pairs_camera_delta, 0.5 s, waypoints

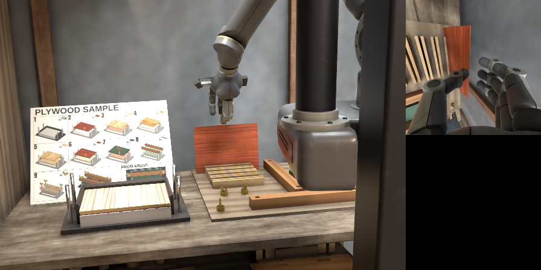R 67 -72 1421, -5 69 72, -14 -72 68, 19, tips 0 -22 176, 30 20 178, 0 20 178, -30 20 178. Base. Camera 1265, -3 -98 -21

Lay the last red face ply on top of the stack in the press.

position x=+10 y=+32 z=+15 rotation rx=-0.1 ry=-0.1 rz=+0.5 grip=+1 thumb thumb_x=+0 thumb_y=+0 thumb_z=+0 index index_x=+0 index_y=+0 index_z=+0 middle middle_x=+0 middle_y=+0 middle_z=+0 ring ring_x=+0 ring_y=+1 ring_z=+0 | base forward=+0 left=+0 turn_left=+0.0
